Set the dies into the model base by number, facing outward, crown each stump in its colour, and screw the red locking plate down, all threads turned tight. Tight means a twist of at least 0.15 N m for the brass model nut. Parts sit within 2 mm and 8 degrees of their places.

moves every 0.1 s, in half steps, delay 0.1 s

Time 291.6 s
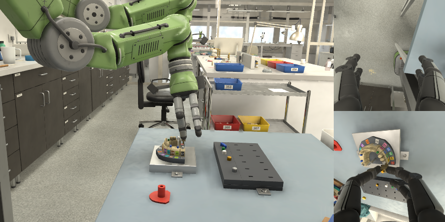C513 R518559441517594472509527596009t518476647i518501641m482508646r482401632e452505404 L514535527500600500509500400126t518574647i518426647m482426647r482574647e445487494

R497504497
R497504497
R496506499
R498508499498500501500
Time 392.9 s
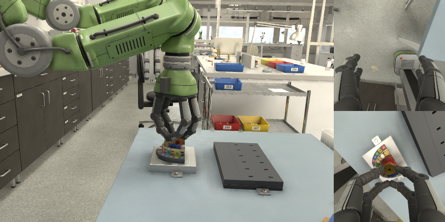C513 R507555426499600500583501445019t519483646i518518646m482506642r482495643e435508408 L488535541500600500508500400126t518574647i518426647m482426647r482574647e419487509

Rt500518493i501475489m500487494r500513494
Rt500511496i501484494m500492496r500508496
Rt500502499i500497499m500499499r500501499
Rt500499500i500501500m500501500r500499500
Rt500499500i500501500m500501500r500499500
Rt500498500i500502500m500502500r500498500
Ri500502500m500502500r500498500
Rt500496499i500504499m500509501r500490501
Ri500503500m500511503r500488503
Rt500498500i500501500m500511503r500489503
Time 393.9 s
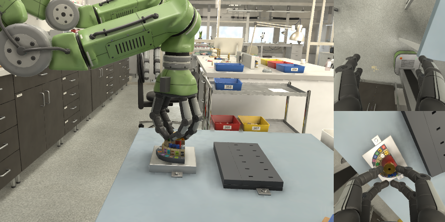C513 R507555426499600500583501445027t519479647i518522647m482510643r482490643e435508408 L488535541500600500508500400126t518574647i518426647m482426647r482574647e419487509

Ri500499500m500507502r500493502
R500500500499490498500m500504501r500496501
R504502499501466498500i500499500
R507502496501436498500m500502501
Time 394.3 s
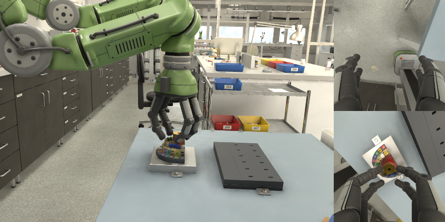C513 R508555426499600500585500447030t519477647i518523646m482521646r482479646e435508408 L488535541500600500508500400126t518574647i518426647m482426647r482574647e419487509

R514500496500404500500r500499500
R516498496500384500500
R518498501500376500500
R515500504500374500500
